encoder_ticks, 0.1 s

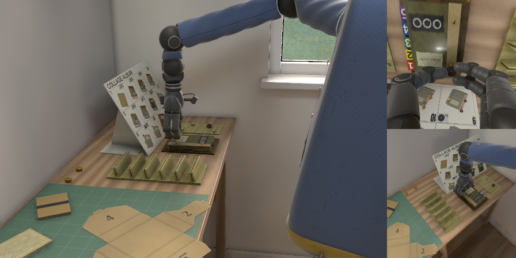R joints 101 49 -114 93 -73 6 22, 805 -401 54, 0 0 -100, -37 93 0, 10, tips 0 -20 159, 15 14 160, -15 13 160. Torso joints 670. Base. Camera -86 861 654, 51 -79 -35, -85 -53 -2
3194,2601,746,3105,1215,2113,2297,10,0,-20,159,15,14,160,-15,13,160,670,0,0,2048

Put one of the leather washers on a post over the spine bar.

3189,2603,746,3105,1219,2110,2296,0,0,-14,155,15,9,158,-15,9,158,670,0,0,2048
